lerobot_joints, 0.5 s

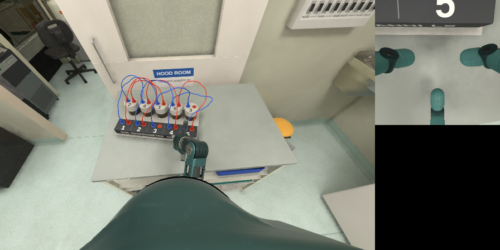R joints 18 -3 131 36 -87 122, 439 -46 904, 33 -9 -94, -67 -72 -17, 58, tips 0 -37 143, 32 19 143, -33 19 143. Torso joints 685. Base. Head -8 54. Camera 103 -11 1570, 58 -8 -81, -14 -99 0
{"j1.pos": 18.1, "j2.pos": -3.0, "j3.pos": 130.5, "j4.pos": 36.2, "j5.pos": -87.1, "j6.pos": 121.7, "grip.pos": 39, "thumb_x.pos": 0.0, "thumb_y.pos": -37.3, "thumb_z.pos": 143.4, "index_x.pos": 32.1, "index_y.pos": 18.5, "index_z.pos": 143.4, "middle_x.pos": -32.8, "middle_y.pos": 19.0, "middle_z.pos": 143.2, "t1.pos": 685.1, "forward.pos": 0.0, "left.pos": 0.0, "turn_left.pos": 0.0, "pan.pos": -8.2, "tilt.pos": 54.4}

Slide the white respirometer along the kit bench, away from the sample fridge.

{"j1.pos": 17.5, "j2.pos": -2.4, "j3.pos": 127.9, "j4.pos": 35.7, "j5.pos": -85.8, "j6.pos": 121.4, "grip.pos": 40, "thumb_x.pos": 0.0, "thumb_y.pos": -37.4, "thumb_z.pos": 143.3, "index_x.pos": 31.8, "index_y.pos": 18.2, "index_z.pos": 143.3, "middle_x.pos": -32.6, "middle_y.pos": 19.1, "middle_z.pos": 143.3, "t1.pos": 685.2, "forward.pos": 0.1, "left.pos": 0.0, "turn_left.pos": 0.0, "pan.pos": -8.2, "tilt.pos": 54.4}
